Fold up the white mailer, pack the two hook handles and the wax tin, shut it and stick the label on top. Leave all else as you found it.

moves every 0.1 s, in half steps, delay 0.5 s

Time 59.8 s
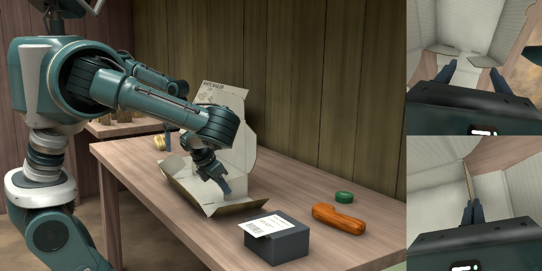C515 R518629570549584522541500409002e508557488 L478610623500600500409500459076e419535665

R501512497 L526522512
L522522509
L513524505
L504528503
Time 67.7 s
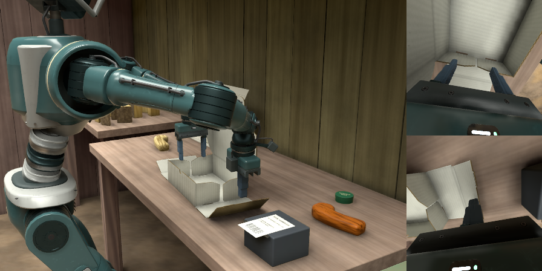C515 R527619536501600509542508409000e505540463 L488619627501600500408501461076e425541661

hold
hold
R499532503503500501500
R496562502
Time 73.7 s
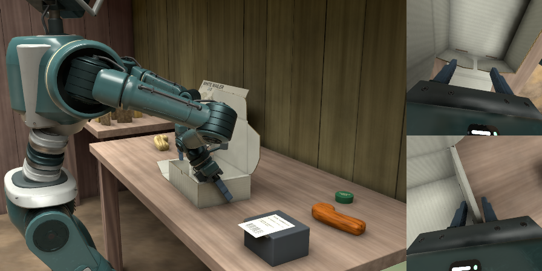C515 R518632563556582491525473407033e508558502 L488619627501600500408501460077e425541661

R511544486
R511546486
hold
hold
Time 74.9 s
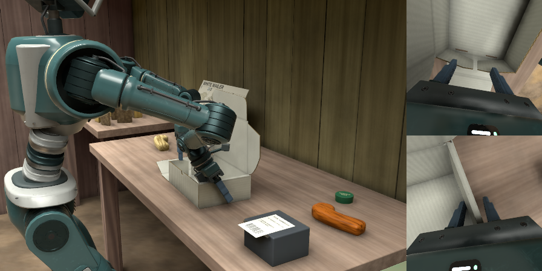C515 R518633563554584490526472407039e508558501 L488619627501600499408501460077e425541661

R511536486500500491496
R510526489500500491492
R509516491
R508508494500500491493
R507498497
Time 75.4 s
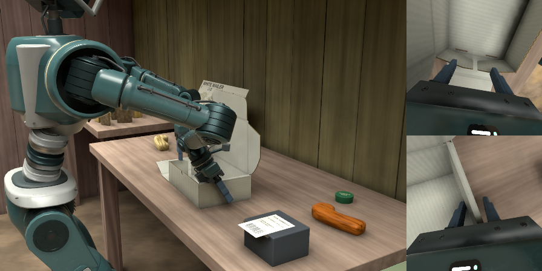C515 R518633563553584490526472407039e508558501 L488619626501600499408501460077e425541661

R508490498498500490497
R509500496e501496506
R510516493e499502507
R511524490498502492500
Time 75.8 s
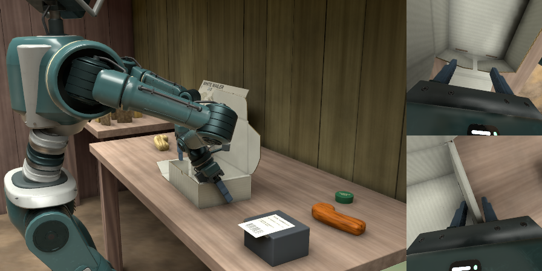C515 R518633563553584490526473407033e508558501 L488619626501600499408501460077e425541661

R511526490
R512534488497504493503
R513542485
hold
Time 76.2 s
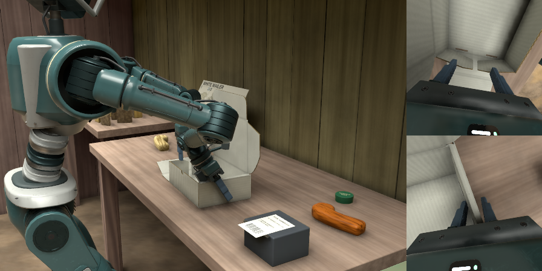C515 R518631563554584491527473407031e509557500 L488619626501600500408501461077e425541661

hold
hold
R511544486
R511548486
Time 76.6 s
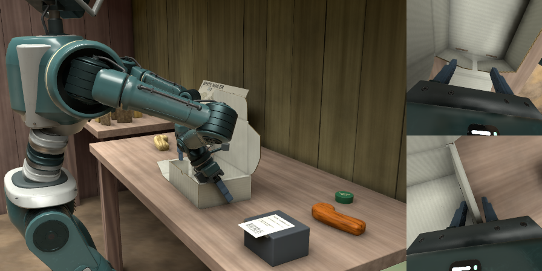C515 R518632562554583491527473407034e508557501 L488619626501600499408501460077e425541661

hold
hold
R514548482498502492503
R515548480
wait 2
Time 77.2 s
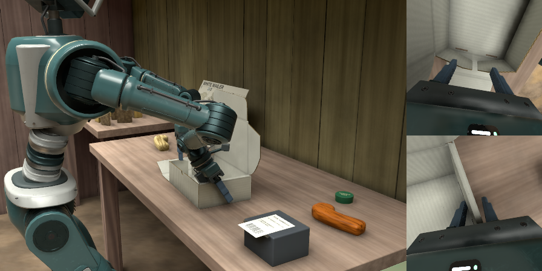C515 R518632562554584491527473407034e508558500 L488619627501600499408501460077e425541661

hold
hold
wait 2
R513536485500502491497
R512526488
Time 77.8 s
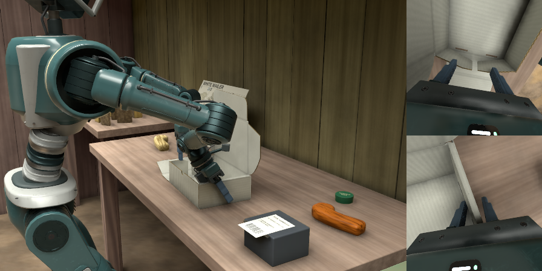C515 R518633562554584491527473407034e508558500 L488619627501600499408501460077e425541661

R511518490500502491497
R508508494500502491496
R507498497
R506492499
R508500498e501496506
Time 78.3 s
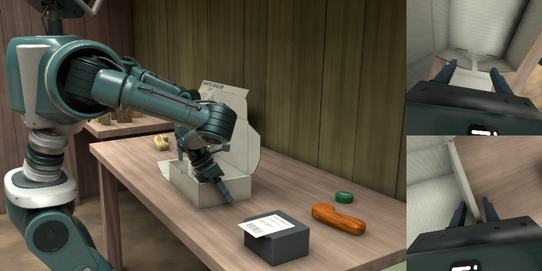C515 R518633562553584490527473408035e508558500 L488619627501600499408501460077e425541661

R508514494
R507524492499502494503
R509528491
R508536489
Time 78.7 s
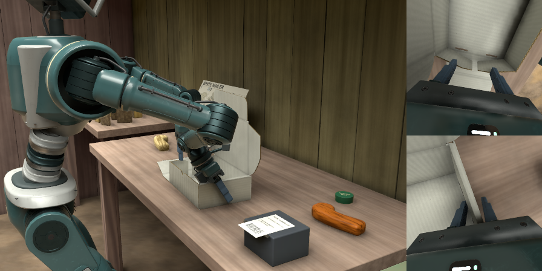C515 R518632562553584491527473408032e508558500 L488619626501600499408501461077e425541661

R508542489
R508542489
hold
R508540489
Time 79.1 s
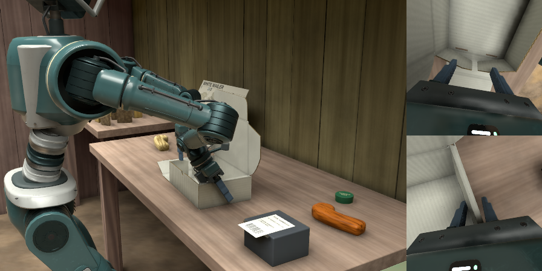C515 R518632562555583491526472407035e509557500 L488619626501600499408501460077e425541661

hold
hold
R510542489
R510546489
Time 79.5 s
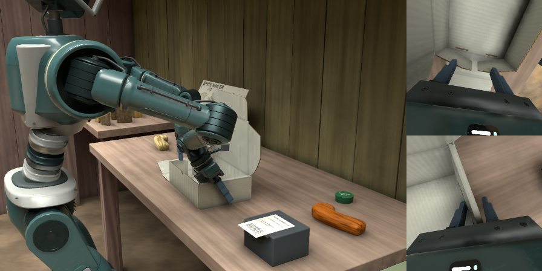C515 R518632562555583491526472407035e508558500 L488619626501600499408501460077e425541661

hold
R510546489
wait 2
R513546485499500494504
R514546482
R514546482500500491500
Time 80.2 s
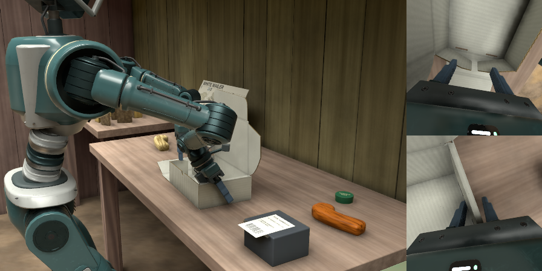C515 R518633562554584490526473407035e508558500 L488619626501600499408501460077e425541661

hold
hold
hold
hold
R511538486500500491494
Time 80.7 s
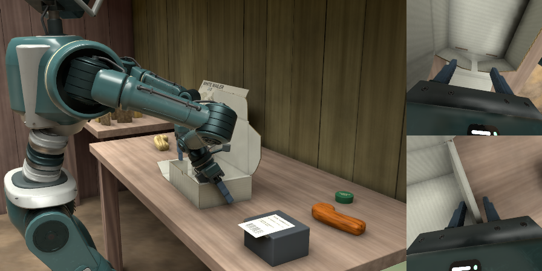C515 R518633562553584490526472408039e508558500 L488619626501600499408501460077e425541661

R510530489500500491490
R510530489
R511530486500502491500
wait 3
R511538486
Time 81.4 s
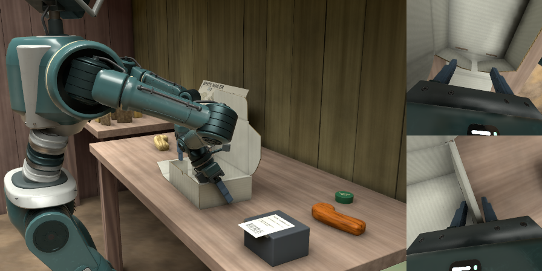C515 R518633562553584490527473408033e508558500 L488619626501600499408501460077e425541661

R513544485
R512546483
hold
R512546483
hold
R505506502500500500500
hold
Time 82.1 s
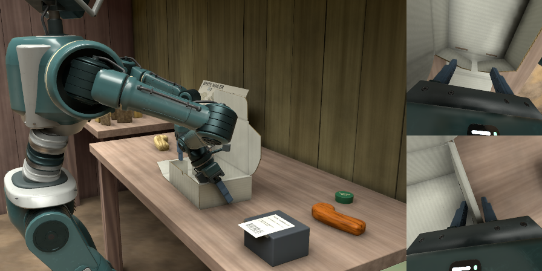C515 R518633562553584491526473407032e508558500 L488619626501600499408501460077e425541661

hold
hold
hold
R501502502500500500500
hold
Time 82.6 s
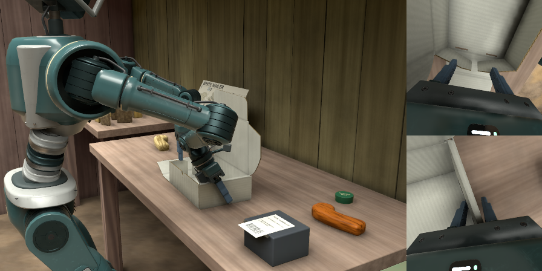C515 R518633562551586490527474407032e508558499 L488619626501600499408501460077e425541661

hold
hold
R501502502500500500500
hold
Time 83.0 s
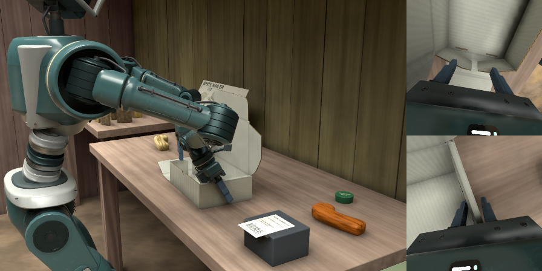C515 R518632562551586491527474407031e508558499 L488619627501600500408501460077e425541661

hold
hold
R508526489495502489507
R515546480493504481500
R509548478491502485500
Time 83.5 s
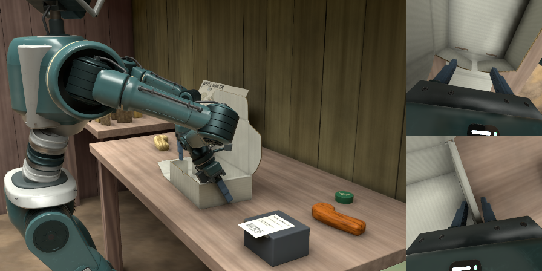C515 R518632562550586492528475407030e509557498 L488619627501600500408501460077e425541661

R508550479491502491500
R508550479491504491500
hold
hold
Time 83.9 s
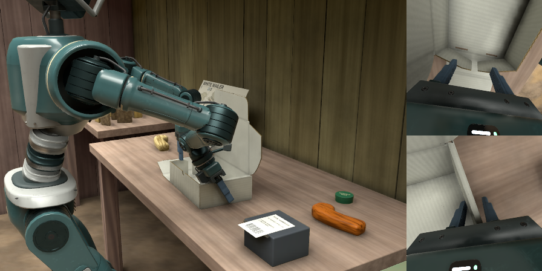C515 R519632562553584491527473408037e508558499 L488619627501600500408501460077e425541661

hold
R509548478490504489500
R509548476488504488500
hold
R509548476490506487500
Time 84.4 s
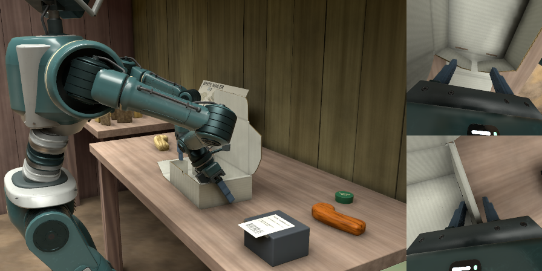C515 R519632562555583490527471408038e508559500 L488619627501600499408501460077e425541661

hold
hold
L495522498
L496518491
R508540479495508489500 L498514486
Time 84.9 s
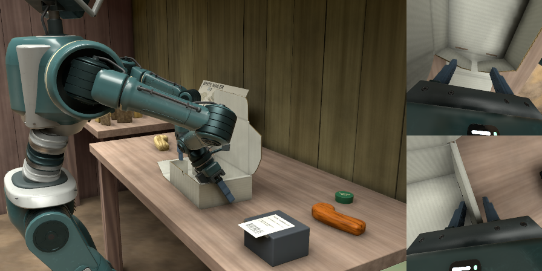C515 R519632562555583489528469409038e508559500 L488619627501600499408501460077e425541661

R506530484498508492500 L501510484
R506518493501506493500 L502508490
R504508498503504492500
R502500504506502493500
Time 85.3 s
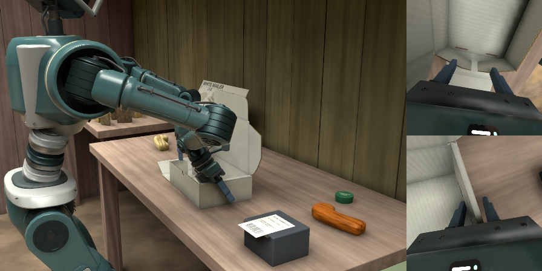C515 R519632562556582489528468409038e508559501 L488619626501600500408501460077e425541661

R501492506506502495500e501494502
R501494506e502494504
Re502496504
hold
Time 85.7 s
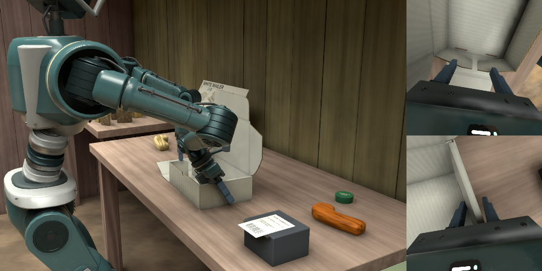C515 R519633560555583488527469409037e508559500 L488619624500600500408500460076e426541660

hold
R501498502513492509496
R502494504525482521500
R502492508531480528496
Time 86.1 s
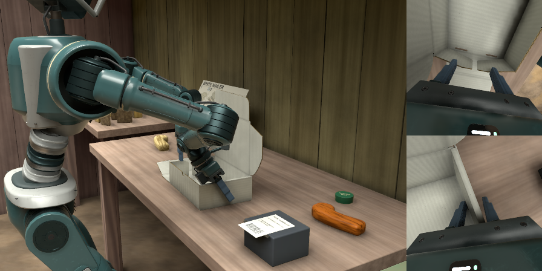C515 R519631561556582490525471408037e508558499 L488619624500600500408501460076e426541660

R497492512529482528500
R498496510519488517496 L497510499
R500500504
R501502502501500502496
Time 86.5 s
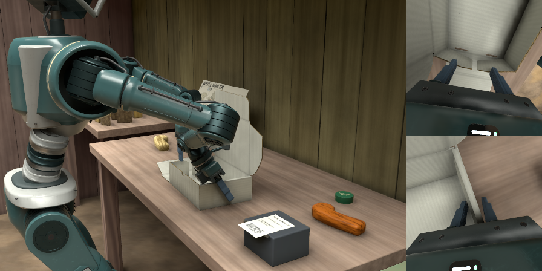C515 R519631561553585498530479407033e509557497 L488619624500600500408501460076e426541660

R501502502500500500500
R502502499500500500496
hold
R500502500500500500496
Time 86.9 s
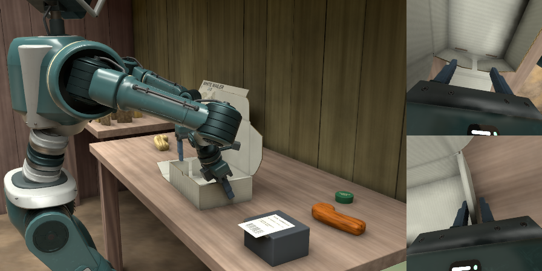C515 R519629563538591518542500409025e509554483 L488619624501600500408501460076e426541660

hold
R500502500500500500497
hold
hold
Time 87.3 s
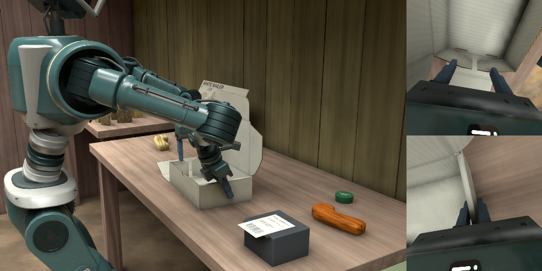C515 R519629563538591518542500409017e508554483 L488619624501600500408501460076e426541660

L498510496
R502506499 L502510486499498503500
R501510502500500500497 L503508474499496503500
R499510503 L504500476
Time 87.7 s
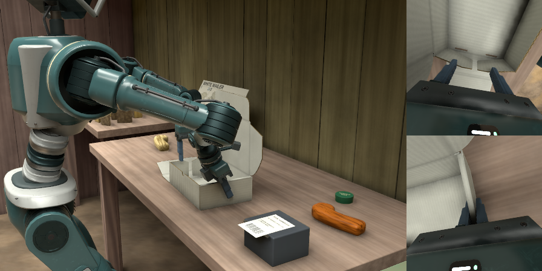C515 R518629563538591518542500409010e508554483 L488619624501600500408501460076e426541660

L501490488498496501496
R500510500 L492480517500482500500
L480478542500466500500
L472482562500452500496
L467490571498442501500e449488533
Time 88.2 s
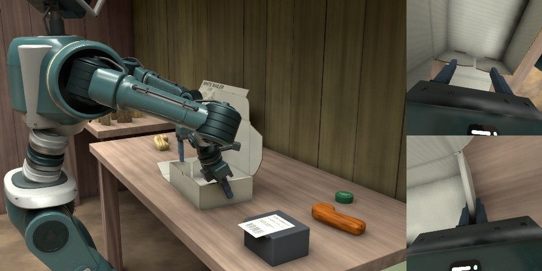C515 R519629563538591518542500409009e508554483 L489619621500600500409500458076e428541659

L470504567500438500496
L474516558500438500500
L476522553500438500496
L476524553500436500500
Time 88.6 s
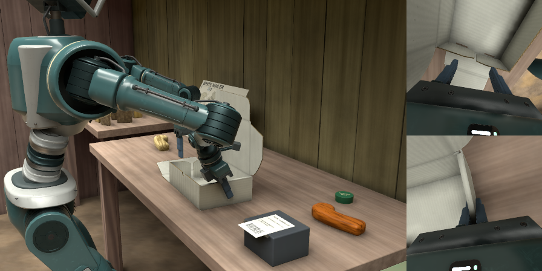C515 R519629563538591518542500409009e508554483 L487615624500600500415500447072e425540661

L476524553500436500496
L476524553499436503500e474504510
L476522553501438502496
L479522554500438500500
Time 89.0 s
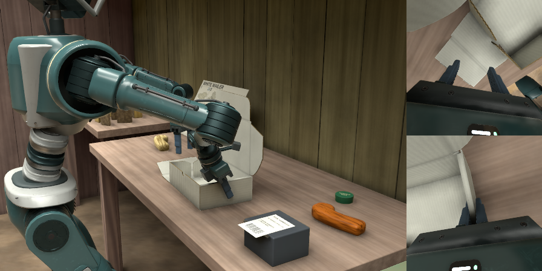C515 R519629563538591518542500409009e508554483 L480616640500600500451500413060e415539667

L477522550500440500496
L479520545500446500500
L487514528500464500496
L493506514500482500500
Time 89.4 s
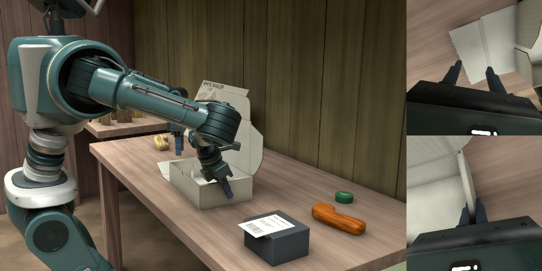C515 R519629563538591518542500409009e508554483 L475621651499600500497500400052e408541670

L500502504500494500496
L501502502500500500500
L502502499500502500496
hold
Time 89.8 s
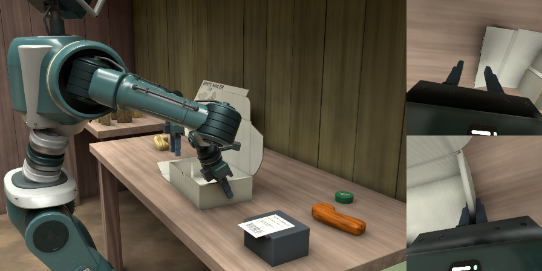C515 R519629563538591518542500409009e508554483 L470625661500600500538500407044e402543671

L500500500500500500496
L500500500
L500500500500500500496
hold
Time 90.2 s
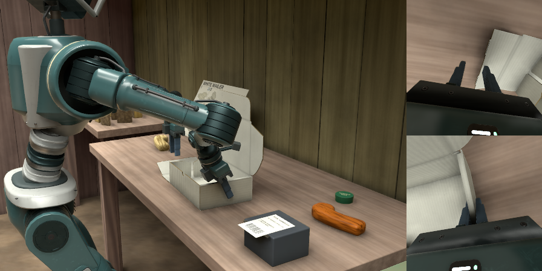C515 R519629563538591518542500409009e508554483 L470626662500600500542500409036e401543672

L501502502500500500496
hold
L502500499500500500496
L502500499
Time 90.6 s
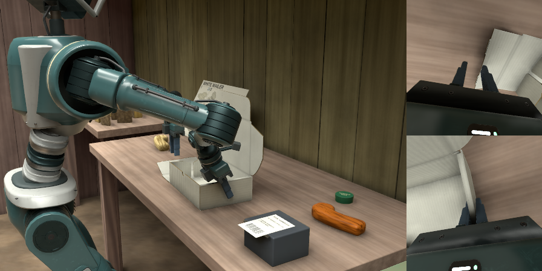C515 R519629563538591518542500409009e508554483 L469625662500600500542500409028e401543672

L502500499501500502496
hold
L500500500500500500496
hold
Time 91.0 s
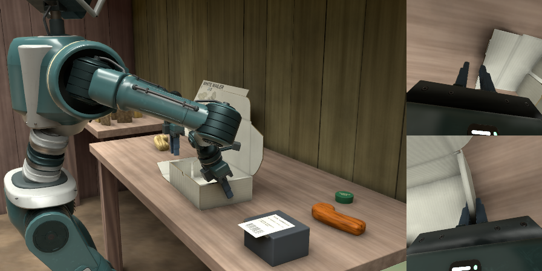C515 R519629563538591518542500409009e508554483 L469626662500600500542500409024e401543672

L501502502500500500497
hold
L502502499500500500497
hold
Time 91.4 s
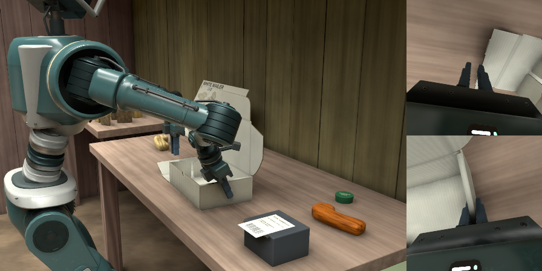C515 R519629563538591518542500409009e508554483 L470625662499600500542500409012e401543672

L506498489498500496497
L524490447491500486500e498496501
L539484404484500475500
L544482387481500469500
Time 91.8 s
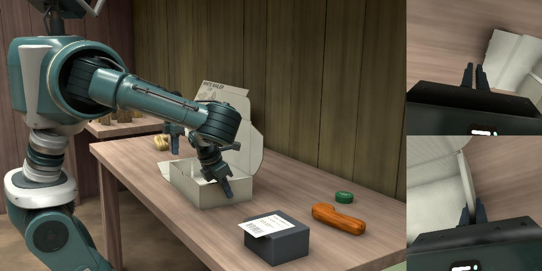C515 R519629563538591518542500409009e508554483 L470626662500600500542500409004e401543672

L535492391483502468500
L513510405486504465500
L494524421487504467500e468522502
L495522429492504477500
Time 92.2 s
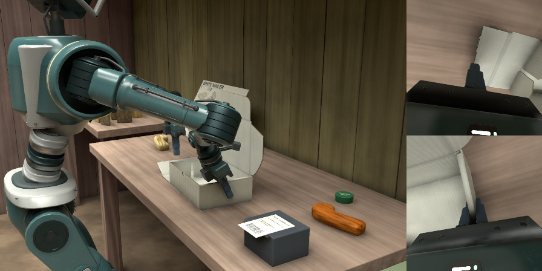C515 R519629563538591518542500409009e508554483 L472625657504600497542496409000e401543672

L511512435494502487500
L524504438
L528502443
L524502451
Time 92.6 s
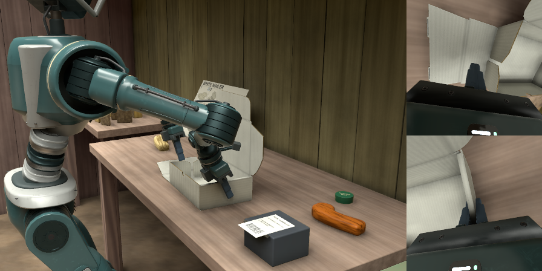C515 R519629563538591518542500409009e508554483 L478624633530594484536473411000e398547672

L514500469
L497500508
L479500545e466482516
L469500565e450476521
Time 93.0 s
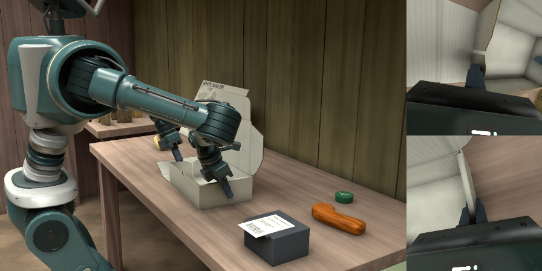C515 R519629563538591518542500409009e508554483 L480626619538590480532467411000e400551670

L474496572502500504500e453478518
L493486583507498519500e491472509
L505474595513494533500e523464502
L492482605516494539500e527466501
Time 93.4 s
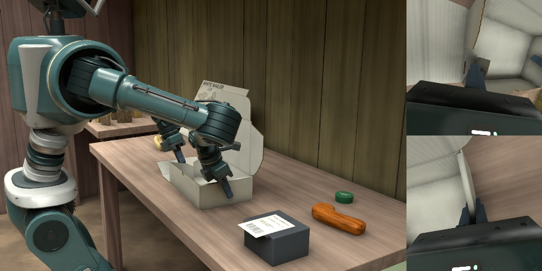C515 R519629563538591518542500409009e508554483 L482626615538590480532467411000e404553668

L470502609517496536500e512478501
L454514610517498532500e499488503
L455516596515498528500e501490502
L470512563511498519500e498496501
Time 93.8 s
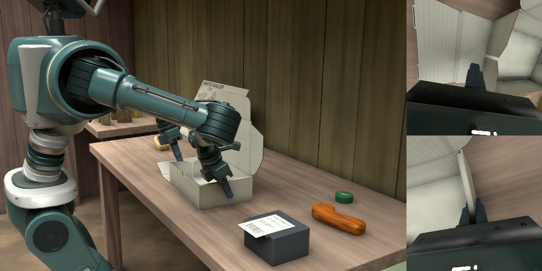C515 R519629563538591518542500409009e508554483 L478624633530594484536473411000e397548672

L489504527e500500500
hold
hold
hold
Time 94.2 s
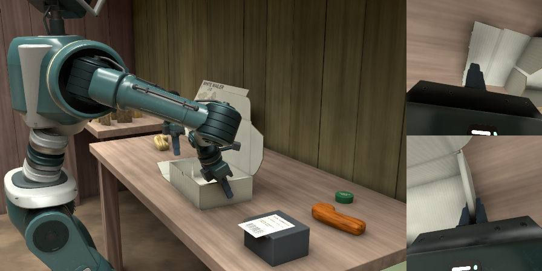C515 R519629563538591518542500409009e508554483 L471624656506600496543494410000e400543672

L504522500
L504542500497502499500
L503552501495502498500
L506544499494500496500
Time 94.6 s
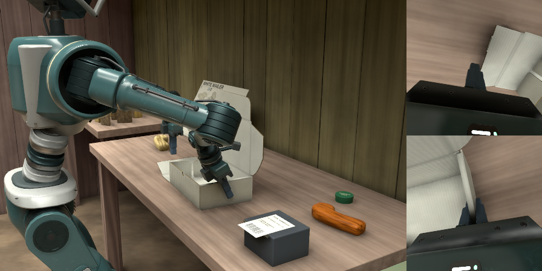C515 R519629563538591518542500409009e508554483 L468625662500600499543500410000e399542672

L510516484489500494500
L516488468480500490500
L521474459474500488500
L524478453472500487500
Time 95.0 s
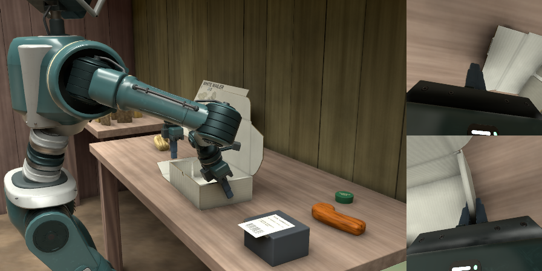C515 R519629563538591518542500409009e508554483 L468631662500600498543498410000e401544672

R497510504501500502500 L530486442474502488500e499506498
L531492435478502491510e509508496
L531478443485500492506e514498498
L526462457493500494513e509490500
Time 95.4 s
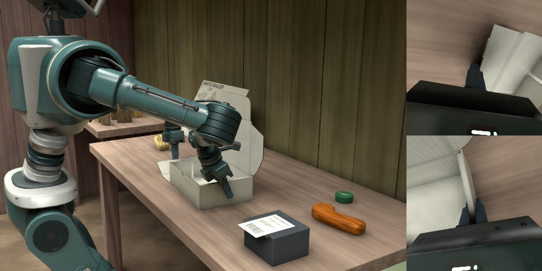C515 R519629563539591518542500409009e508554483 L471633658506599487543486411000e400547671

L524458471500500491500e504484503
L524458471503502488526e497486504
L519466475507500486500e493490503
L521466475507500486521e499486503
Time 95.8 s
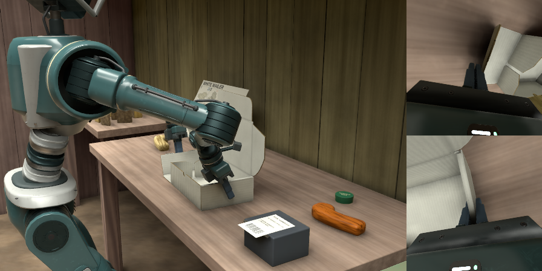C515 R519629562539591517542499409009e508554483 L476628648514595471540468414006e400548671

L522470467507500486500
L524478462505500487517
L523488460505500487500
L522496463505500487517
